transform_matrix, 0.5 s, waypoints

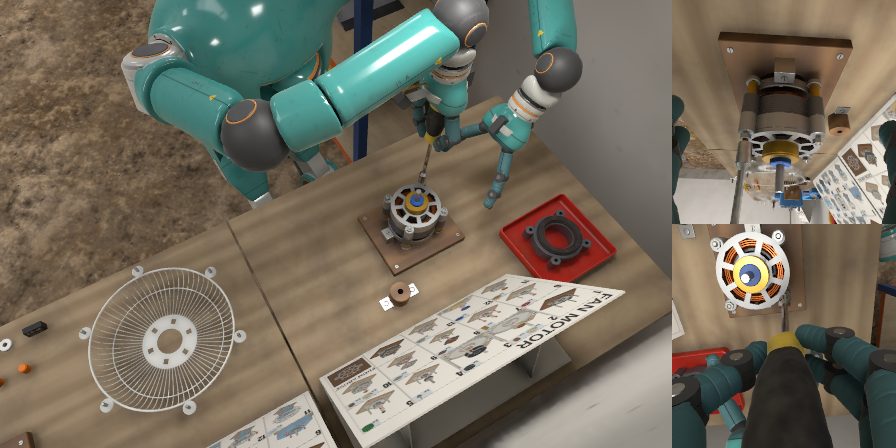R 475 47 254, 0 1 -100, -95 30 0, 15, tips 0 -17 145, 12 15 146, -12 16 146. L 527 108 134, -13 -56 -82, 97 -24 1, 126, tips 0 75 146, 12 -74 147, -12 -74 147. Base. Camera 762 -419 930, -36 30 -88, 68 73 -3
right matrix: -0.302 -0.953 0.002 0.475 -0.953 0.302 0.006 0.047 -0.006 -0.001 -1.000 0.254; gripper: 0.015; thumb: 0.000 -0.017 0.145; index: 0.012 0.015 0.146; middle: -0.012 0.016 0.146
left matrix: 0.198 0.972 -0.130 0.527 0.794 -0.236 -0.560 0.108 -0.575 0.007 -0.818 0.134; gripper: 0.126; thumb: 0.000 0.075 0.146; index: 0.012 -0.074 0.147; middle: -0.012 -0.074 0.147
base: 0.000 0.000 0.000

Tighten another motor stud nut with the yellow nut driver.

right matrix: 0.528 -0.849 -0.001 0.472 -0.849 -0.528 0.007 0.048 -0.006 -0.003 -1.000 0.254; gripper: 0.000; thumb: 0.000 0.003 0.136; index: 0.012 -0.001 0.139; middle: -0.012 0.002 0.140
left matrix: 0.198 0.972 -0.130 0.527 0.794 -0.237 -0.560 0.108 -0.575 0.007 -0.818 0.134; thumb: 0.000 0.076 0.146; index: 0.012 -0.073 0.146; middle: -0.012 -0.073 0.147
